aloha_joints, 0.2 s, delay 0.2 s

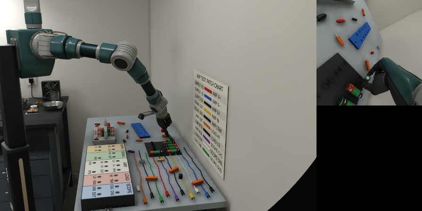R joints 84 54 -139 73 21 14 34, 575 -351 57, 32 -19 -93, 49 87 -1, 7, tips 15 31 124, 15 62 126, 6 44 72, -9 40 64, -21 39 58. Torso joints 891. Base. Camera -447 -1554 627, 61 75 -26, 78 -63 -1
[1.466, 0.941, -2.419, 1.269, 0.374, 0.247, 0.594, 0.07, 0.015, 0.031, 0.124, 0.015, 0.062, 0.126, 0.006, 0.044, 0.072, -0.009, 0.040, 0.064, -0.021, 0.039, 0.058, 0.891, 0.000, 0.000, 0.000]

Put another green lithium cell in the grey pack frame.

[1.484, 0.932, -2.438, 1.259, 0.372, 0.259, 0.611, 0.04, 0.015, 0.032, 0.124, 0.015, 0.059, 0.125, 0.006, 0.044, 0.072, -0.009, 0.040, 0.064, -0.021, 0.039, 0.058, 0.891, 0.000, 0.000, 0.000]
